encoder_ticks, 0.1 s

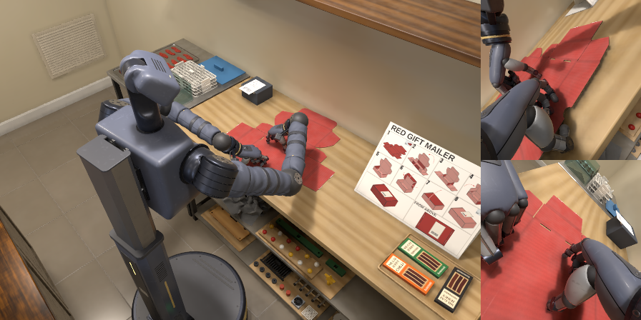R joints 49 16 -44 65 72 -74 -57, 599 -59 816, 2 0 -100, 12 99 0, 57, tips 9 -2 124, 13 96 126, 6 44 72, -10 40 64, -22 40 58. L joints 60 22 -97 109 16 -62 71, 450 -58 800, 10 -7 -99, -83 54 -12, 28, tips 16 -17 107, 16 -77 107, 6 -43 75, -10 -40 67, -21 -39 60. Torso joints 688. Base. Camera -437 -774 1975, 53 48 -70, 63 -77 -5
2610,2234,1545,2782,2865,1208,1400,57,9,-2,124,13,96,126,6,44,72,-10,40,64,-22,40,58,2732,2299,943,3286,2233,1338,2852,28,16,-17,107,16,-77,107,6,-43,75,-10,-40,67,-21,-39,60,688,0,0,2048

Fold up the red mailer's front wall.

2598,2234,1543,2777,2864,1212,1398,59,15,-4,124,15,97,126,6,44,73,-10,40,64,-21,40,58,2735,2297,946,3267,2243,1353,2843,28,16,-17,107,16,-78,107,6,-43,75,-10,-40,67,-21,-39,60,688,0,0,2048
